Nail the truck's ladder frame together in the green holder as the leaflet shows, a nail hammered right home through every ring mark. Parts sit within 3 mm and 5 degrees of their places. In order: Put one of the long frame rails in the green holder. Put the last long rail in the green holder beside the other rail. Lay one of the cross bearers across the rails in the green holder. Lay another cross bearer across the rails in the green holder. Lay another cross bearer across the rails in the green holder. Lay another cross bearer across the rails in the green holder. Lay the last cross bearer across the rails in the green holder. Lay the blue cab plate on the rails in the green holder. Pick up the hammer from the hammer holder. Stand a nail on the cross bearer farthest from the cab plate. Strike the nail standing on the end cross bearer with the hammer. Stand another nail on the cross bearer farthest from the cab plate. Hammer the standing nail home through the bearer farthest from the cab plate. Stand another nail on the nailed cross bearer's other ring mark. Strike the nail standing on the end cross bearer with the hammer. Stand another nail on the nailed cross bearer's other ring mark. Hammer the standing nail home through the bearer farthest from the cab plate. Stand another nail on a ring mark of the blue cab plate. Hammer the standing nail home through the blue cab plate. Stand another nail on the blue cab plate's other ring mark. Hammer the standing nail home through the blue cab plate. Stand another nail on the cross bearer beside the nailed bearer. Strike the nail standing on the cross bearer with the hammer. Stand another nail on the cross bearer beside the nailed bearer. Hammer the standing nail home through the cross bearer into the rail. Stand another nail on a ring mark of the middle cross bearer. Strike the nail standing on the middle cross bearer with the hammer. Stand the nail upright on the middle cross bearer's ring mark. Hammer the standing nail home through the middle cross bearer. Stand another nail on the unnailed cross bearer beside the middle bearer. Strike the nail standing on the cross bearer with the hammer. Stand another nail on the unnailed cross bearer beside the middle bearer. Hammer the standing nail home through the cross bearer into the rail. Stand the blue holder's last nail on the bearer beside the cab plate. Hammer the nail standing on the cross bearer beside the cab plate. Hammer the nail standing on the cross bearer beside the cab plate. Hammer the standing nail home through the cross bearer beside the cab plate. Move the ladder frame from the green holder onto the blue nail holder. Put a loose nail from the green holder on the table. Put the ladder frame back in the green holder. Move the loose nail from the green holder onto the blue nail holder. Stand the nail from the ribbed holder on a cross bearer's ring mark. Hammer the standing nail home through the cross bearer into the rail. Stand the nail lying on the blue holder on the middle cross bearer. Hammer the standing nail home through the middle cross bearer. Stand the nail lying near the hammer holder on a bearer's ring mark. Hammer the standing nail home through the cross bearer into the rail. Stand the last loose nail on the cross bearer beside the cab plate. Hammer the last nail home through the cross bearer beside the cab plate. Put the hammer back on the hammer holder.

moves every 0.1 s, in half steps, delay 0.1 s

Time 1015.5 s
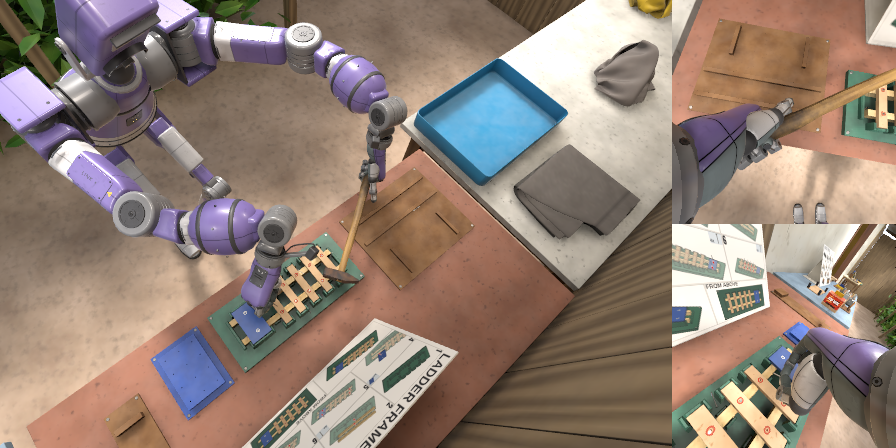C565 R477722300510599492449498414000t517540606i519551608m506544568r490542560e411688336 L526723385430571487429435528000t565403578i522461563m506459552r488460547e492676454

R490484481486472519500
R496490483486472521500
R498494484486470519500
R500496486486470519500
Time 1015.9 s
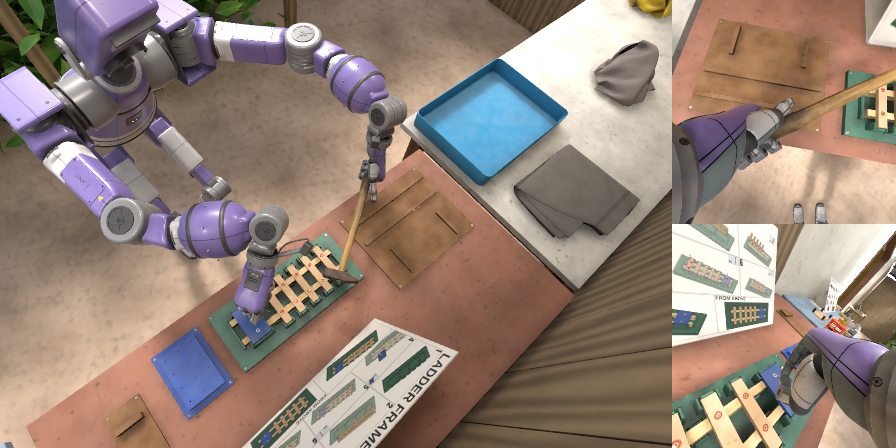C565 R475719296499598482469483406000t517540606i519551608m506544568r490542560e408688333 L526723385430571487429435528000t565403578i522461563m506459552r488460547e492676454

R497496488486472519500
R499496490486472519500
R499498488486470519500e482496482
R499498488486470517500e478494479
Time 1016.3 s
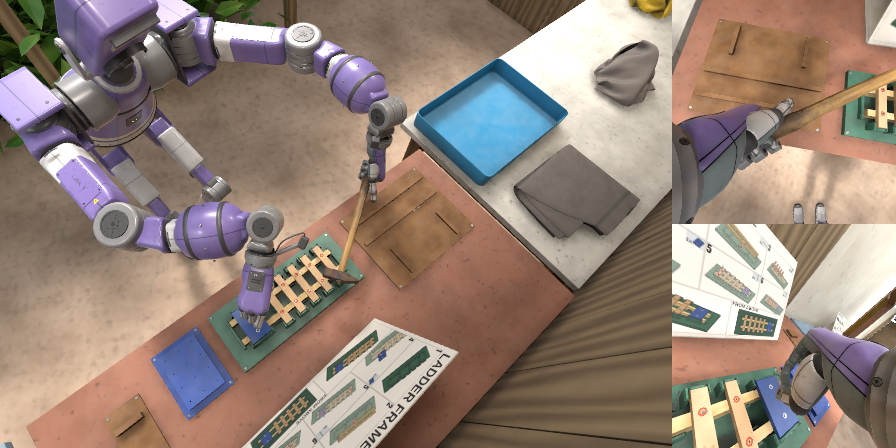C565 R474718293491595471494470405000t517540606i519551608m506544568r490542560e404688330 L526723385430571487429435528000t565403578i522461563m506459552r488460547e492676454

R499498488486472517500
R499498490486472519500
R499498490486470519500
R499498488486470519500
